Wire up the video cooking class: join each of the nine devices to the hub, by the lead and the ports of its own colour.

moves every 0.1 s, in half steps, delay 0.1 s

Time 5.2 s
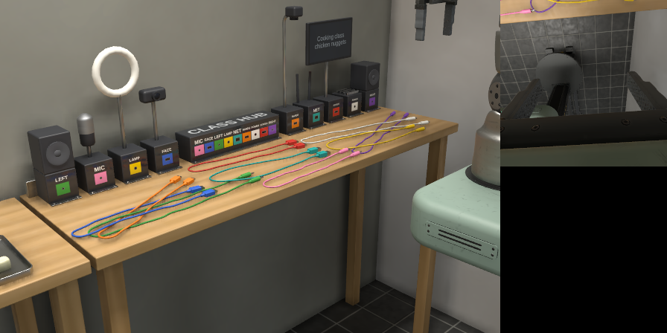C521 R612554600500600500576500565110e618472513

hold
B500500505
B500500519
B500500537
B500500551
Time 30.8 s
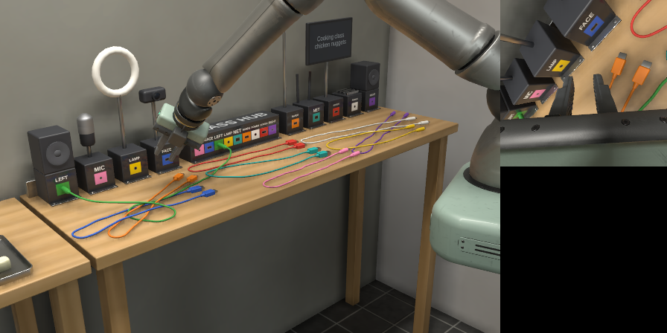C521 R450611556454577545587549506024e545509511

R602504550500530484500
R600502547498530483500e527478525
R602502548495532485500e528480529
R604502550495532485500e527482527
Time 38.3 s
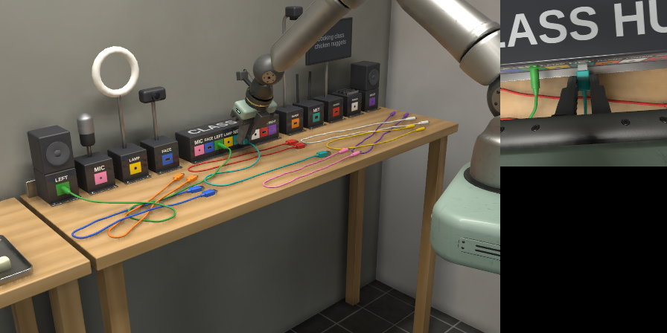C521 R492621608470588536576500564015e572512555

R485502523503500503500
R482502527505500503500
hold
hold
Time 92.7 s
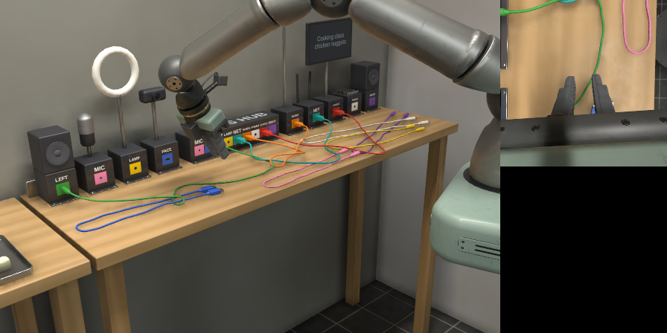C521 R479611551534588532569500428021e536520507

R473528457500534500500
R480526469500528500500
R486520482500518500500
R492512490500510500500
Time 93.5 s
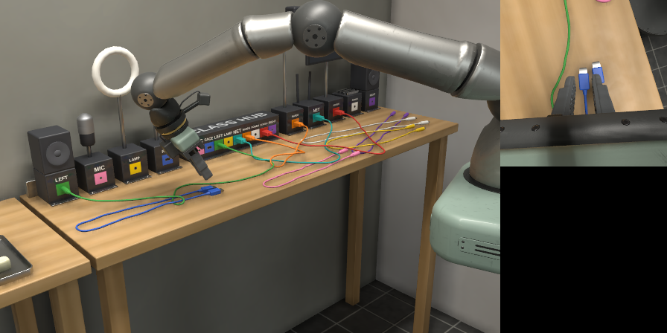C521 R472618540542588521546500411021e529535505

R481524494
R483530494
R491528496
R496524499
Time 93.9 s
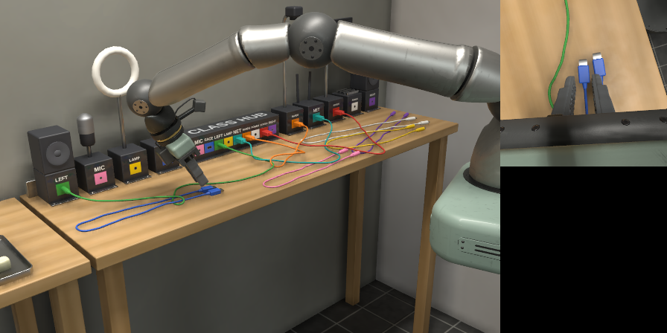C521 R469622539542588521546500411021e528541505

R498520500
R505512503
R511504505
R515500507500502500500
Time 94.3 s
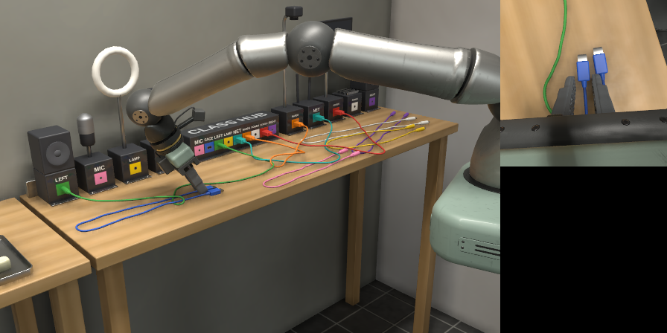C521 R469627539542588521546500411021e527544506

R513502507
R509502506
hold
hold
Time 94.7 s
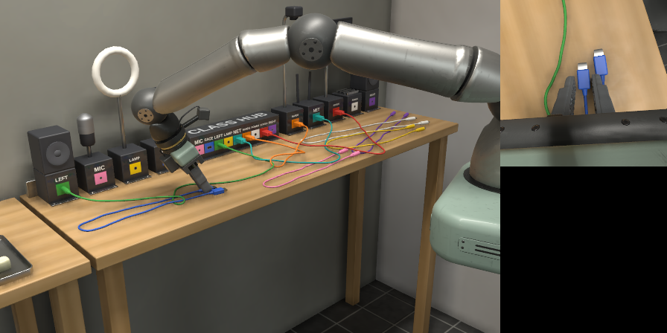C521 R472626540542588521545500411021e528541506

hold
R502502500500500500479
hold
hold
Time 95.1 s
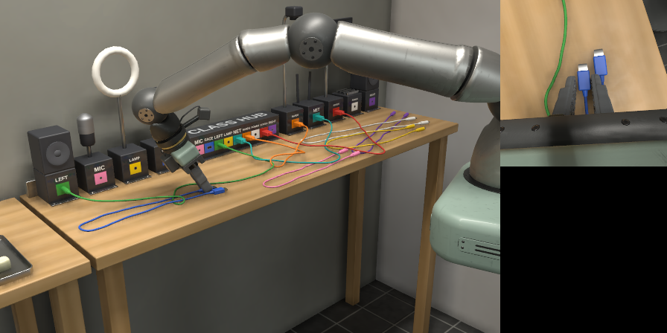C521 R472626540542588521545500411015e528541506

hold
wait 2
R500480502500494500500e506482501
R500458502500486500500e510464500
R494450507500478500500
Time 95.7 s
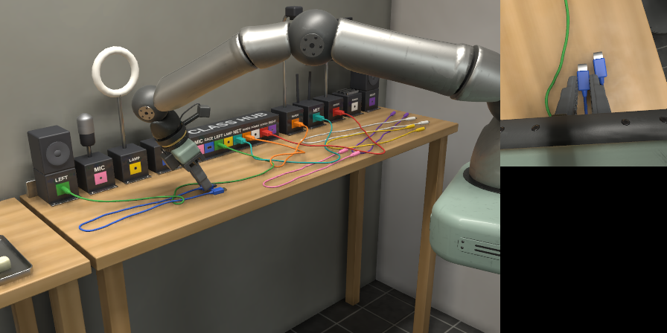C521 R472623541542588522548500412015e528539506

R489456514500470500500
R486462517500464500500
R490464518500464500500
R488470518500464500500
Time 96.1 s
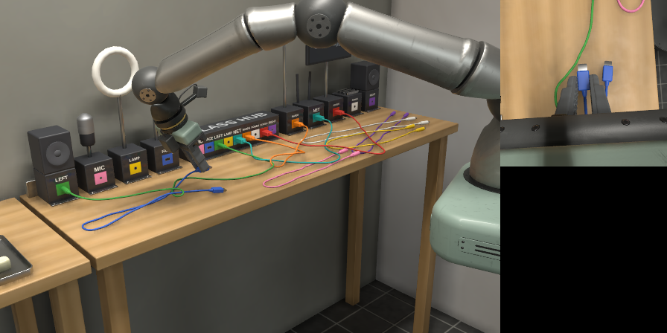C521 R470614544535588531567500426015e531531505

R488476518500464500500
R488484516502464500500
R490490516502464500500
R491496514500464500500
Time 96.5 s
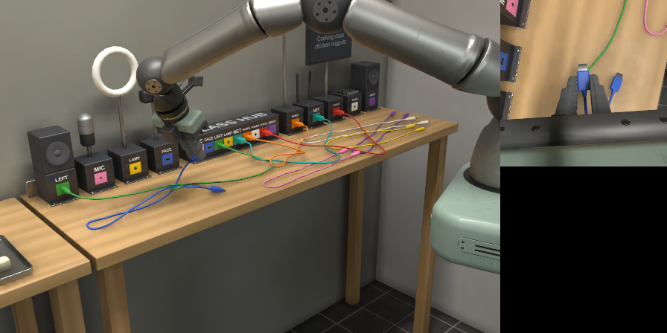C521 R467610547525588540585500447015e533525504

R491500512500464500500
R491500512500464500500
R491498512500464500500
R491500514500466500500
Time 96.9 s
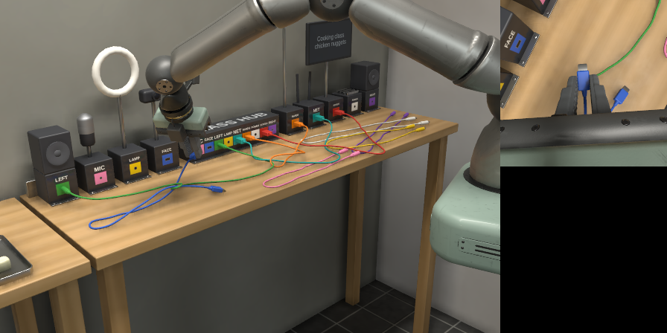C521 R465609550513588546596500472015e536519504

R493500515500464500500
R493500515500464500500
R491498512500464502500
R489500512500464500500
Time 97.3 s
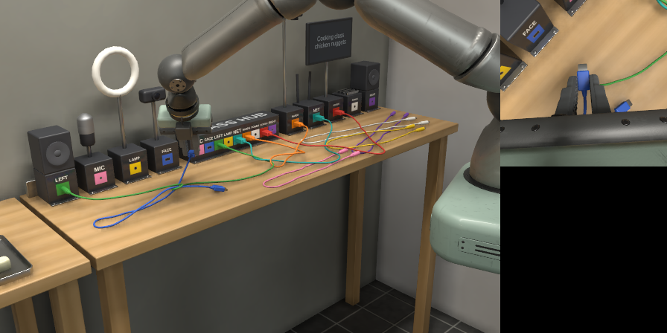C521 R463609553500588548600500499015e539515505

R491500514500464500500
R487504520498466500500
R485506523500464500500
R479510528500464500500
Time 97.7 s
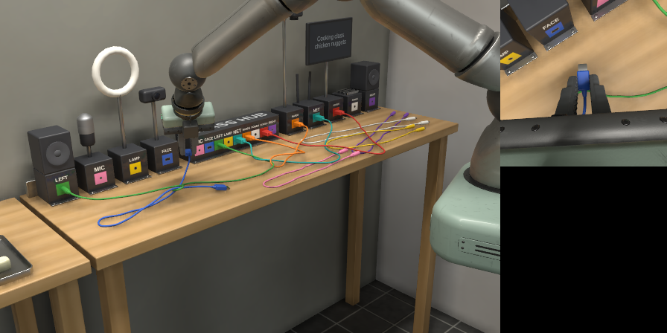C521 R460610557488588546597500526015e542511509

R476512532500464502500
R476516534500464502500
R476516532500466500500
R477522530500470500500e503524550
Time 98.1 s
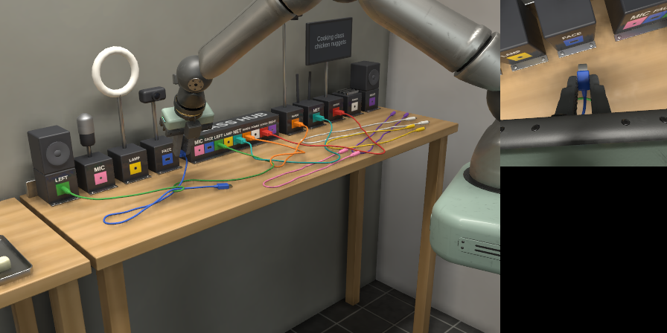C521 R455613564475588541586500552015e543513517

R479530528500476500500
R485532521500486500500
R489528512500492502500
R495516505
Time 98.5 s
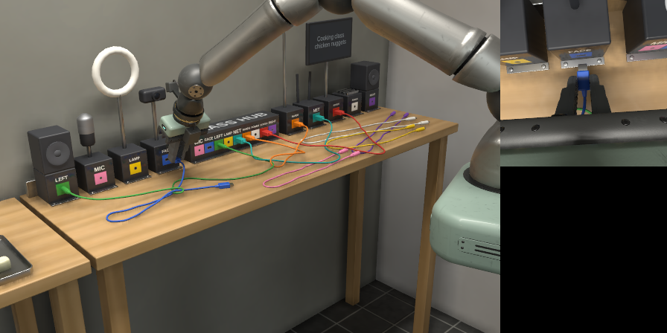C521 R451619569470588536577500564015e543519526

R500504502500500500500
hold
hold
hold
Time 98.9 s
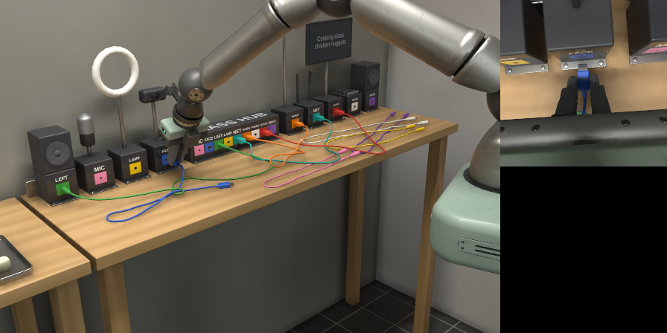C521 R451620569469588536576500564015e542520526

R497500505
R493500511
R491500514
R491500512
R491500514
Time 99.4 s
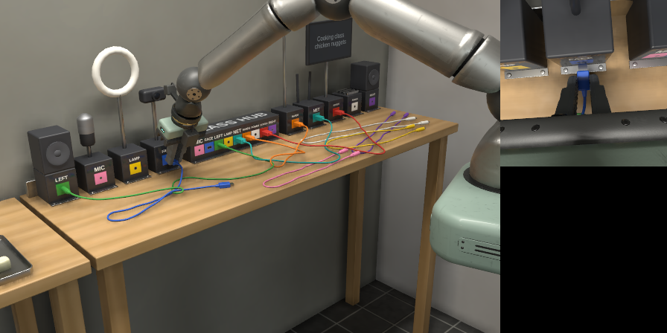C521 R449620571469588536577500564015e542522528

R487502520502498500500
R485502523503498503500
R484502525
R487502522
